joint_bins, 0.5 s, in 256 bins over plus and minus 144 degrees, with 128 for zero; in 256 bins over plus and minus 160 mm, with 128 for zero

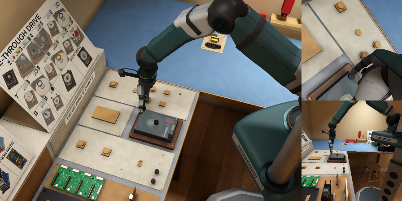R joints -42 54 90 35 69, 432 388 85, -54 27 -80, 72 -35 -60, 49, tips 15 3 124, 15 91 125, 6 44 74. Torso joints 740. Base. Camera -340 606 1145, 59 -19 -79, -31 -95 0

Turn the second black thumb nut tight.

126 127 130 127 183 91 128 128 128 128 127 128 128 128 128 128 128 128 128
